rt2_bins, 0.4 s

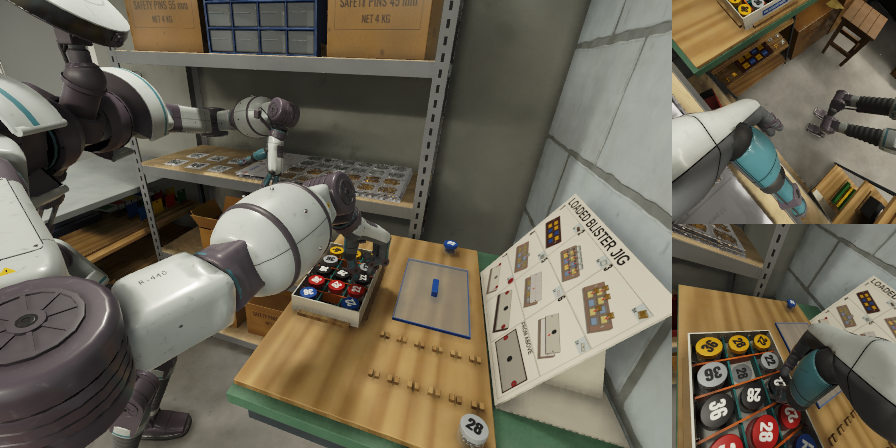R 740 -87 909, -2 4 -100, 91 42 0, 8, tips 21 38 153, 24 78 155, 8 54 92. L 383 348 984, -73 14 -67, -51 53 67, 119, tips 21 14 152, 30 -130 154, 6 -130 154. Base. Camera 645 -735 1352, 3 90 -44, 100 -2 4

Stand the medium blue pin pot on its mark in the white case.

0 131 129 144 128 128 128 238 128 128 128 128 128 128 128 128 128 128 128 128 128 128 128 0 128 128 128 128 128 128 128 128 128 128 128 128
